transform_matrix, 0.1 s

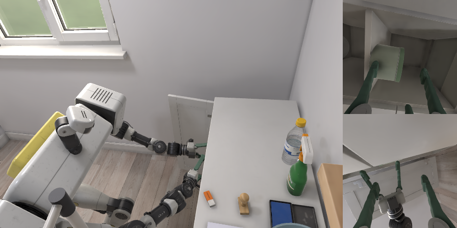R 570 409 496, 23 91 -34, -14 -31 -94, 124. L 638 497 530, 100 4 0, 0 0 100, 124. Camera 729 -461 1644, -24 73 -64, 97 23 -11
right matrix: 0.962 -0.144 0.232 0.570 -0.266 -0.314 0.911 0.409 -0.058 -0.938 -0.341 0.496; gripper: 0.124
left matrix: -0.037 0.001 0.999 0.638 0.999 0.002 0.037 0.497 -0.001 1.000 -0.001 0.530; gripper: 0.124

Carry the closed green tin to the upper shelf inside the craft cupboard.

right matrix: 0.962 -0.144 0.231 0.570 -0.266 -0.316 0.911 0.409 -0.058 -0.938 -0.342 0.497
left matrix: -0.037 0.002 0.999 0.659 0.999 0.001 0.037 0.497 -0.001 1.000 -0.002 0.530; gripper: 0.123
